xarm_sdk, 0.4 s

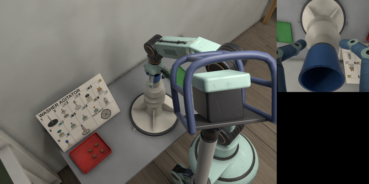R 394 11 375, 1 0 -100, 52 86 0, 74, tips 0 -45 147, 39 22 147, -39 23 147. Base. Camera -125 540 1463, 41 -33 -85, -69 -73 -5
arm.set_servo_cartesian([393.6, 11.4, 374.9, 179.7, 0.8, 148.9])
arm.set_gripper_position(446)
arm.move_thumb(0.0, -44.9, 146.6)
arm.move_index(39.3, 22.5, 146.6)
arm.move_middle(-39.4, 22.9, 146.9)
base.move(0.0, 0.0, 0.0)

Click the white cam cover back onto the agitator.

arm.set_servo_cartesian([377.1, 10.9, 460.1, 179.8, 0.8, 148.9])
arm.set_gripper_position(447)
arm.move_thumb(0.0, -45.4, 146.6)
arm.move_index(39.3, 22.3, 146.7)
arm.move_middle(-39.6, 22.9, 146.9)
